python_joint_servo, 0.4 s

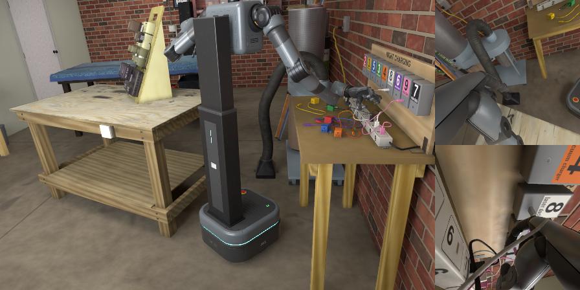R joints -1 36 -20 66 -42 -99 74, 346 -617 967, -60 -68 -43, 47 -73 50, 16, tips 17 24 108, 26 69 109, 6 44 75, -13 41 66. L joints -44 31 63 132 87 -101 -34, 181 521 1162, -21 -4 -98, -92 34 18, 71, tips 17 13 122, 29 -104 124, 6 -44 75, -13 -40 67. Torso joints 857. Base. Camera -1113 -1315 1438, 55 74 -39, 78 -62 -8
right.servo_j([-0.022, 0.624, -0.344, 1.156, -0.729, -1.721, 1.290])
right.gripper.move(0.016)
right.move_thumb(0.017, 0.024, 0.108)
right.move_index(0.026, 0.069, 0.109)
right.move_middle(0.006, 0.044, 0.075)
right.move_ring(-0.013, 0.041, 0.066)
left.servo_j([-0.765, 0.545, 1.108, 2.304, 1.524, -1.770, -0.587])
left.gripper.move(0.071)
left.move_thumb(0.017, 0.013, 0.122)
left.move_index(0.029, -0.104, 0.124)
left.move_middle(0.006, -0.044, 0.075)
left.move_ring(-0.013, -0.040, 0.067)
torso.move(0.857)
base.move(0.000, 0.000, 0.000)

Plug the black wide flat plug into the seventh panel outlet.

right.servo_j([-0.115, 0.633, -0.310, 1.362, -0.720, -1.752, 1.228])
right.gripper.move(0.006)
right.move_thumb(0.018, 0.034, 0.105)
right.move_index(0.025, 0.058, 0.105)
right.move_middle(0.006, 0.043, 0.073)
right.move_ring(-0.013, 0.040, 0.065)
left.servo_j([-0.764, 0.545, 1.107, 2.302, 1.523, -1.770, -0.588])
left.move_index(0.029, -0.106, 0.124)
left.move_middle(0.006, -0.043, 0.075)
